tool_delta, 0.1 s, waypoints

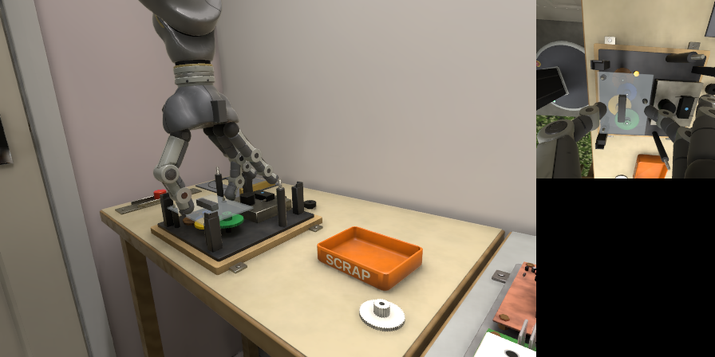R -110 151 504, 0 100 0, 73 0 68, 63, tips 0 -44 176, 30 119 162, 0 42 178, -30 118 163. Camera 1028, -2 25 97, 100 7 0

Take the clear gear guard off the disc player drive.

R500500500500500500485t500508499i500492506m500487498r500493505
